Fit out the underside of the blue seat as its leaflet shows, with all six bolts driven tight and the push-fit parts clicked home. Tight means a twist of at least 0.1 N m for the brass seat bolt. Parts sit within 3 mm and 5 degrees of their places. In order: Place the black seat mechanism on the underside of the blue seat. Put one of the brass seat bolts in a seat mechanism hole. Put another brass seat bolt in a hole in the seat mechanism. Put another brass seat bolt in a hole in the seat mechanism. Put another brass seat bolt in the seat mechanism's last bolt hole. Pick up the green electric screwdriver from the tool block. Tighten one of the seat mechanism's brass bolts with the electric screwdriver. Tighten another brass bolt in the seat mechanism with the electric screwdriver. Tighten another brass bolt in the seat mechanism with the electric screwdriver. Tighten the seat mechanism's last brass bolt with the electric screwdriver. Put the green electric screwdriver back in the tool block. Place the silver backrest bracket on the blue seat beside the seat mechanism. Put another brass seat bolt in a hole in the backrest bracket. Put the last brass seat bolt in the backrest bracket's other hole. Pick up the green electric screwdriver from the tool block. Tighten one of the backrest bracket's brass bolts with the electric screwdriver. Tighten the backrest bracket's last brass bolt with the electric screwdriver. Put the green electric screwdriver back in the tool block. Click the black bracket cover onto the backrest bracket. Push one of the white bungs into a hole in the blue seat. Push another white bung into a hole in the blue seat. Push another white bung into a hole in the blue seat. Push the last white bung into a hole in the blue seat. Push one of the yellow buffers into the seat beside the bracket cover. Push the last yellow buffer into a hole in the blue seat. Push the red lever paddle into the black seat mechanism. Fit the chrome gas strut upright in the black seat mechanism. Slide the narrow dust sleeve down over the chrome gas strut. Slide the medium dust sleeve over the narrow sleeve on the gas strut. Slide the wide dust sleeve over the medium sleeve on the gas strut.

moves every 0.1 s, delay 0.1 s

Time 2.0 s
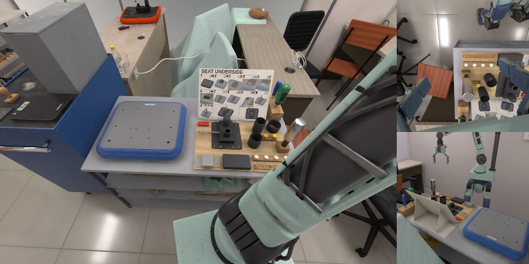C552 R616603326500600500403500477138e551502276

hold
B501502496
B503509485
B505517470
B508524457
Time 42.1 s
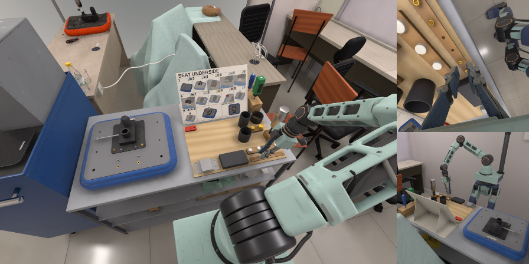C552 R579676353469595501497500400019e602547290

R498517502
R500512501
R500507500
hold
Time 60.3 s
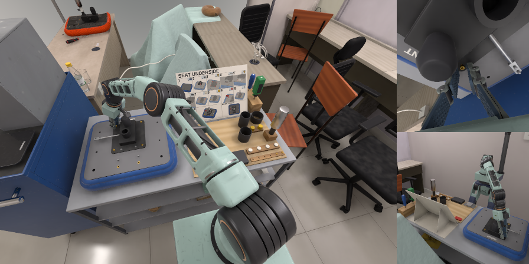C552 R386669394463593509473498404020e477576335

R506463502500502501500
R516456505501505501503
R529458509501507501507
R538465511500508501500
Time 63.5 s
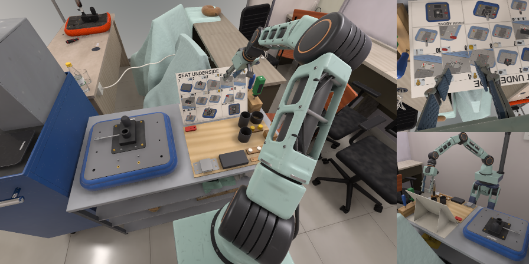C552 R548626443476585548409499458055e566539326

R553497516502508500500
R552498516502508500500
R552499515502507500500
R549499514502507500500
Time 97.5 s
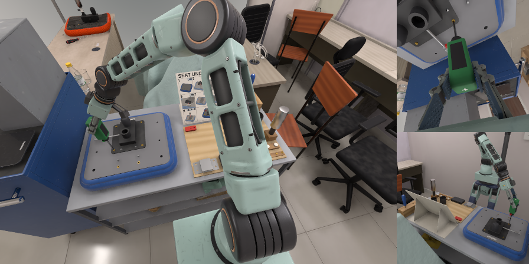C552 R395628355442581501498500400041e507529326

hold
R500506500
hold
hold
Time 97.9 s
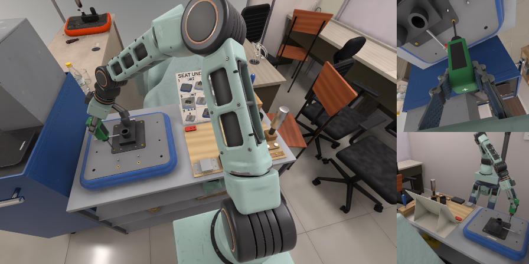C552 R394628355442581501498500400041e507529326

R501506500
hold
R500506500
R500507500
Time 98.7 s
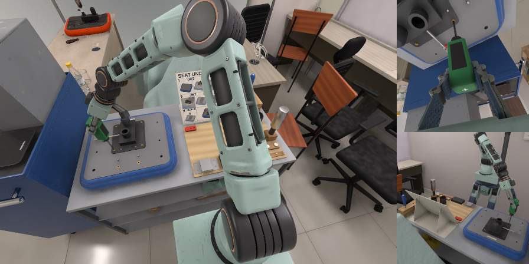C552 R395628355441581501498500400041e507529326

hold
R500506500
hold
R501507500
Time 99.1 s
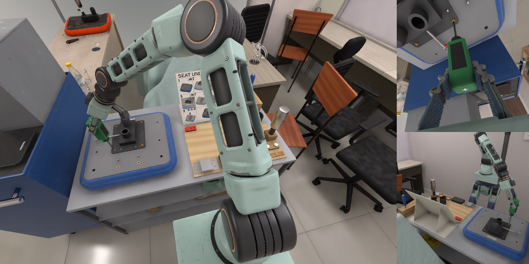C552 R394628355442581501498500400041e507529326

hold
hold
R500506500
hold
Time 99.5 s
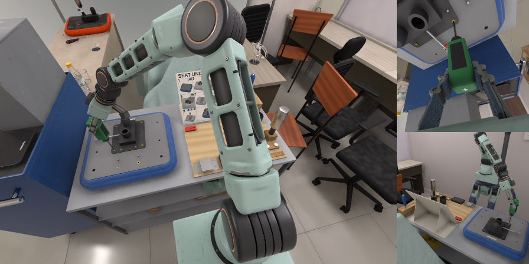C552 R395628355441581501498500400041e507529326

hold
R500506500
hold
R500507500
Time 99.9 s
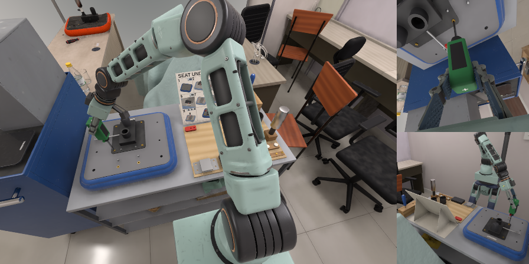C552 R394629355441581501498500400041e507529326

hold
hold
R502507500
hold
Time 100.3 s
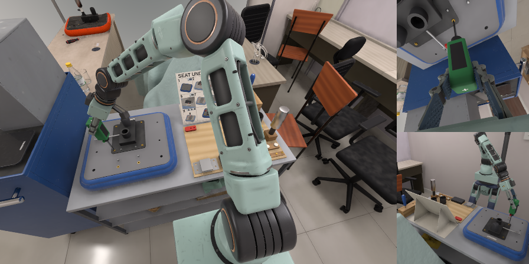C552 R394629355441581501498500400041e507529327

R501507500
hold
hold
R501507500500502499500
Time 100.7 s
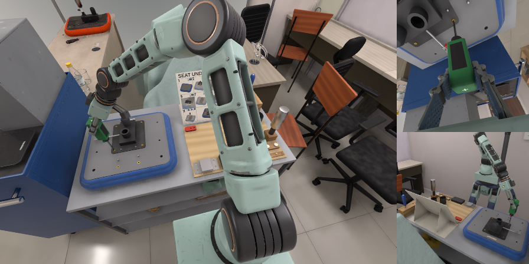C552 R394629355441581500500500400041e508530327

hold
R501506500500502499500
R501504500500500499500
R501501500500498499500
R501498500500498499500
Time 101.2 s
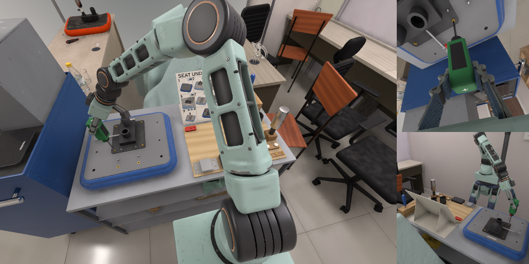C552 R395629355441581500500500400041e508530328

R501493500500498499500
R501486500
R501484500
hold
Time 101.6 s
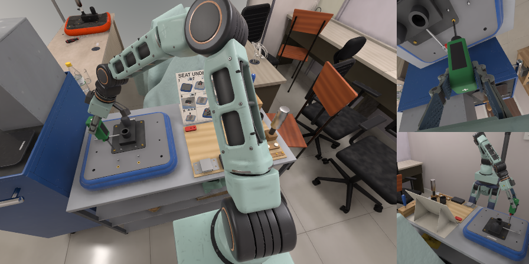C552 R395625355442581498503500400041e509529326

hold
hold
hold
R513495503500503500500
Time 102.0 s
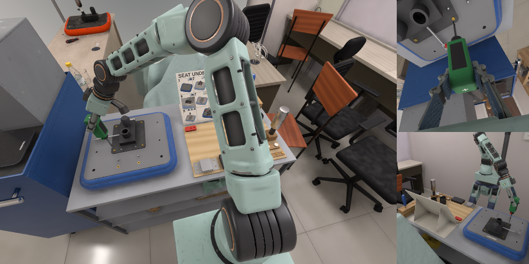C552 R395624355442581498503500400041e509529326

R528491507500506500500
R542490511500509500500
R549493514500511500500
R552494515500512500500
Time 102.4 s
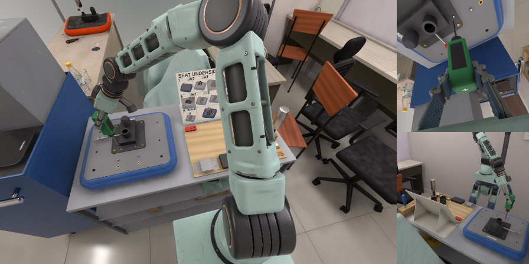C552 R408622359442581505492500400041e520521321

R554495515500512500500
R553496514499511499500
R552497514499511499500
R552497514500511500500
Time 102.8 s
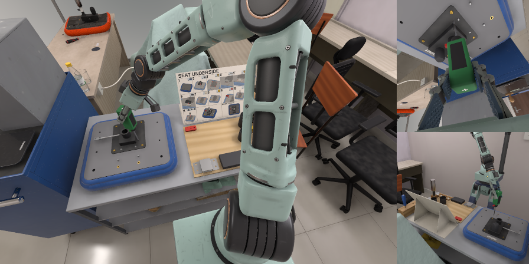C552 R428620364443581514476500403041e531516315

R553497515500512500500
R553497515499512500500
R553497515499511499500
R552497517500511499500
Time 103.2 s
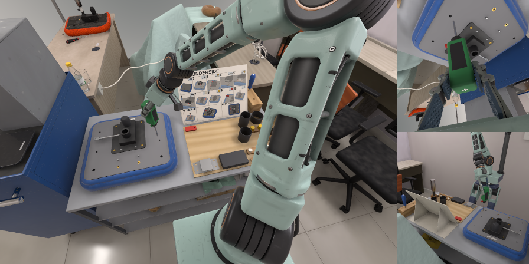C552 R454619372447581525458499409041e545511304

R552497518500512500500
R551497518500512500500
R552496520500512500500
R551496522500512499500
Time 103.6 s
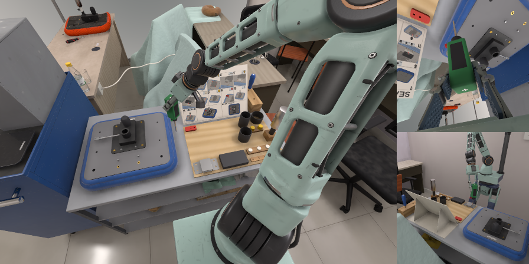C552 R476617379452581534443500418041e553510297

R550497522500512499500
R550497523500512500500
R549497524500512500500
R550497526500512500500
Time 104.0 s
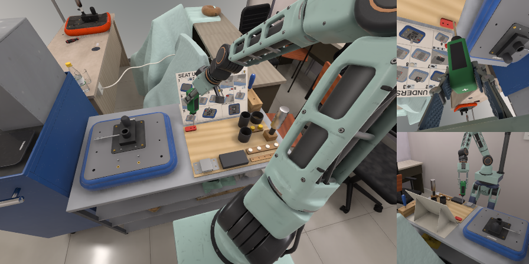C552 R498616389459581541429499430041e558510294

R548497527500512500500
R547496528501512500500
R547496528501512499500
R547496530500512499500
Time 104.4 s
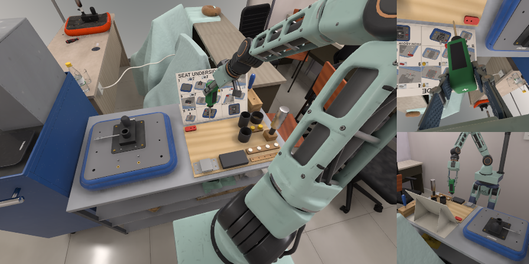C552 R519615402466581548418499443041e561512296

R546496531500512500500
R545497532501512500500
R544497532501512499500
R543496533500513499500
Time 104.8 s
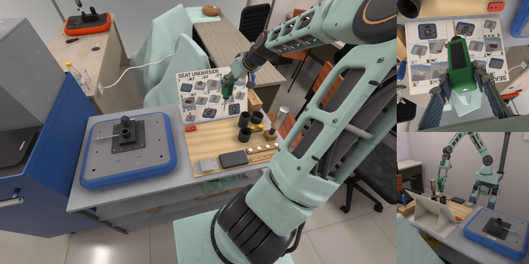C552 R539614415475581553409499459041e563516302

R542496533500512500500
R543497534501511500500
R543499534501509499500
R542500534501505499500
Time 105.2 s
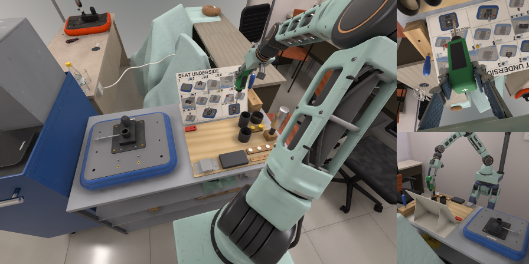C552 R558614430484582555403499474041e564523312

R542502534
R544505533
R543509533
R538514531
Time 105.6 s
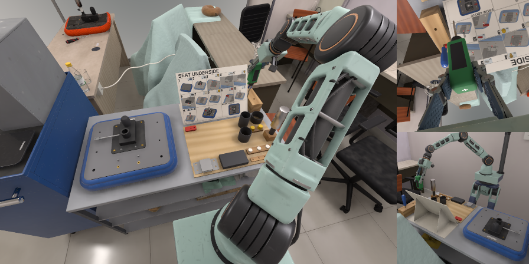C552 R576616445486582556403499477041e571540323

R532519527
R522520518
R511518509
R504509503
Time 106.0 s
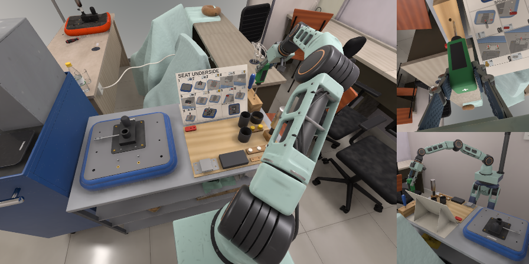C552 R588625454486582556403499477041e573556331

R501502500
hold
hold
hold
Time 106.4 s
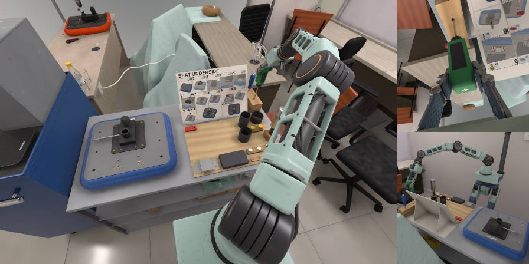C552 R588626455487581557403500477041e573556332

hold
R500503500501500500500
R500508501
R501509501501500500500
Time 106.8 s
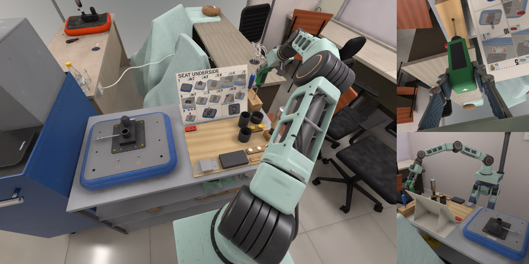C552 R588628455487581557403500477041e573557332

R500507500
R500507499
R500507499
hold
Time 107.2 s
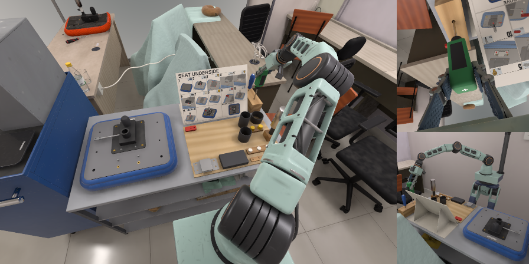C552 R588632455487581558403500477041e574558332

hold
hold
hold
R500510500
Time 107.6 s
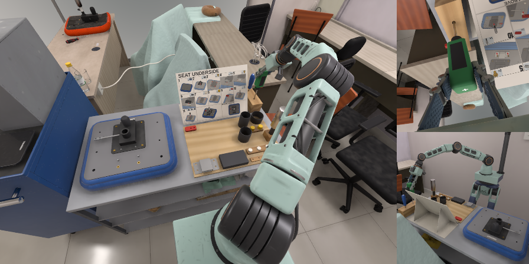C552 R589632455487581558403500477041e574558332

R500521500
R500527500
R500523500
R500517499
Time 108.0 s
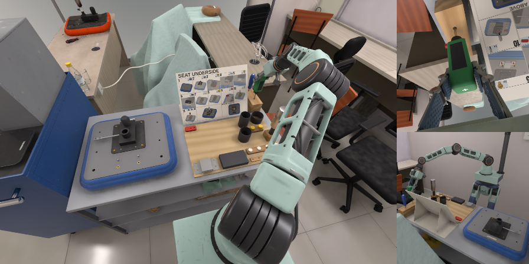C552 R589642455487581558403500477041e575563333

R500512500
R500506500
hold
hold
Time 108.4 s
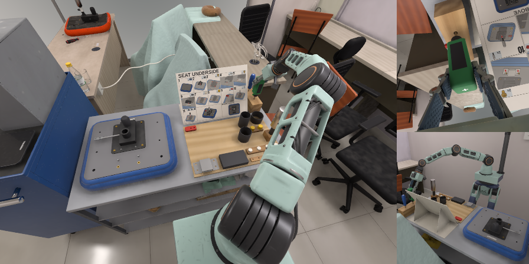C552 R589645455487581558403500477041e575564334

hold
R500500500
hold
hold
hold
R500499500
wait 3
R500500500500500500514
hold
hold
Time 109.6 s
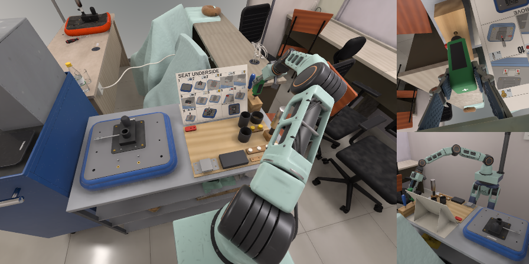C552 R589645455487581558403500477044e575564333

hold
R500497500
R500485500
R500472499
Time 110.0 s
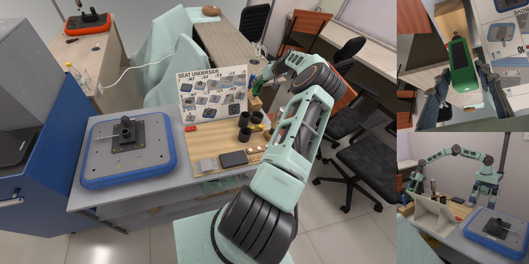C552 R588644455487581558403500477055e575563333

R499459497500498500500
R495456492499494500503
R485470479497488500500
R475486467496484499506
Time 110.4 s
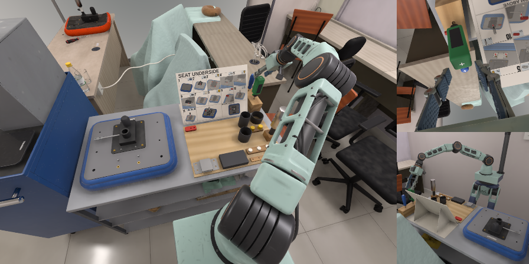C552 R587627453483581556404501471058e575553329

R471500460496482498500
R470507458495482498504
R471513459495482499500
R471515460496481499504
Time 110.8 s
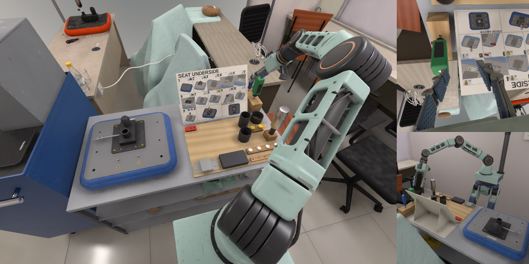C552 R575628436473585546415501448066e578543320

R472517460496481498500
R472518460496481497503
R472518461496482497500
R472519461496482497504
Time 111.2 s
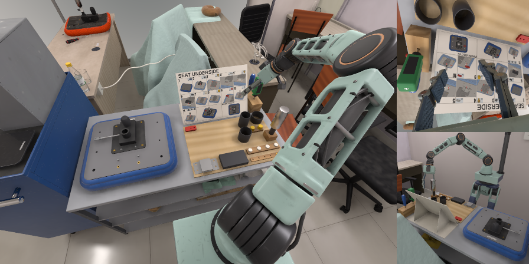C552 R563635418466588533432501426073e580538314

R473519461496482497500
R473519462496482496500
R473520461497482496500
R473520461498482496500
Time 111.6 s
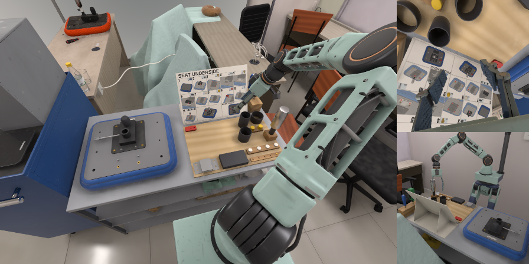C552 R551643401464591519454501411077e579534311

R474520462498482496500e500498498
R474519463498482496500e498498500
R474520462498482496500
R474519463498482496500
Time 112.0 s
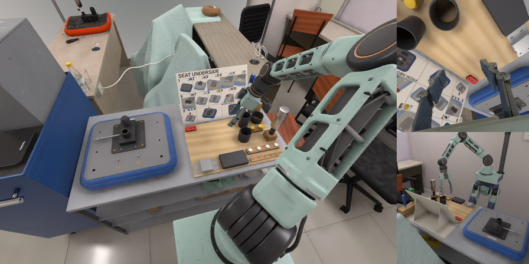C552 R539652384466594508480501402077e578532311

R474520462499482496500
R474520462499482496500
R473521462499482495500
R474521463500484495500
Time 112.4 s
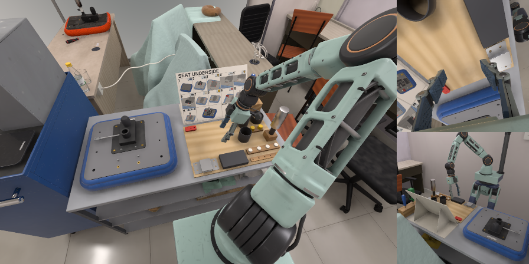C552 R528661368471596498507500400077e572530314

R474521462500488497500
R473521461500492498500
R474521464
R477520468
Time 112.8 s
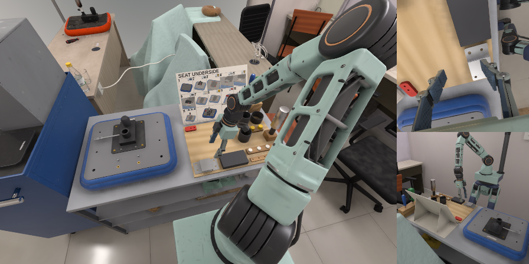C552 R518669353476597495523500403077e566529317

R483517476
R489513484
R495507492
hold
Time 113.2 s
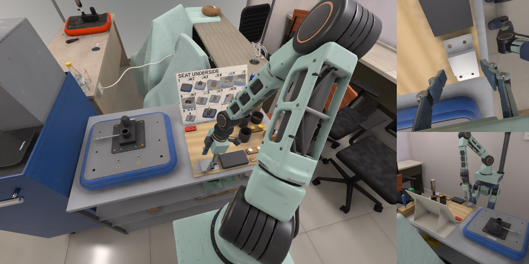C552 R511676342476597495523500403077e557529322

hold
hold
R501509501
R501517502
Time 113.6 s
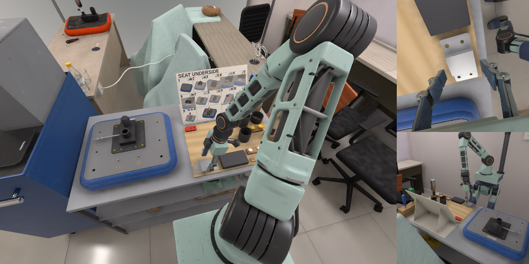C552 R510678342476597494523500403077e556530324

R501518501
R500513500
R500507500
hold
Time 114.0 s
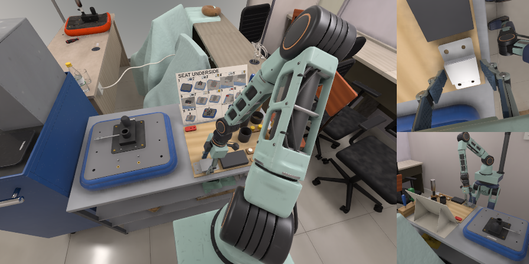C552 R510684342476597494523500403077e555535328

hold
R501499500500500500476
R500500500
R500500500
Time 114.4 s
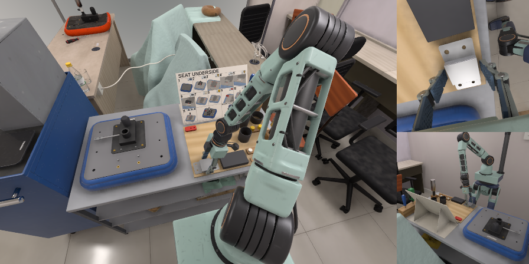C552 R511684342476597494523500403064e555535328

hold
hold
hold
R500499500
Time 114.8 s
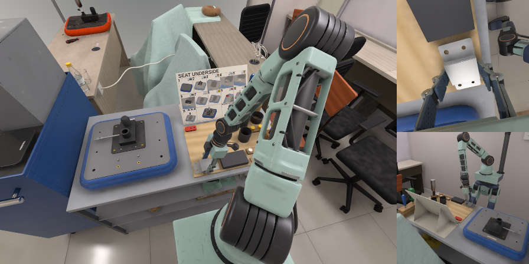C552 R511684342476597494523500403063e555535328

R500491500
R500482500
R500476500
R500476499
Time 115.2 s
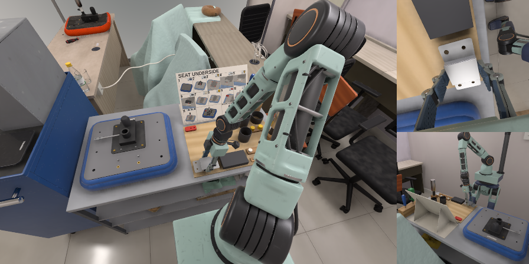C552 R511678342477597495523500403063e556530324

R500484499
hold
hold
hold
